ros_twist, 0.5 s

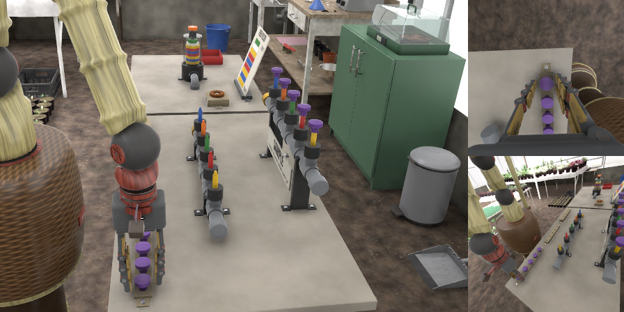R 392 -317 40, 0 0 -100, -99 -11 0, 44. Camera 505 -1079 697, 6 89 -46, 100 -5 4

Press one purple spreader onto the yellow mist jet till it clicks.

twist: {linear: {x: 0.000, y: 0.001, z: -0.004}, angular: {x: 0.00, y: 0.00, z: 0.00}}
gripper: {position: 0.021}
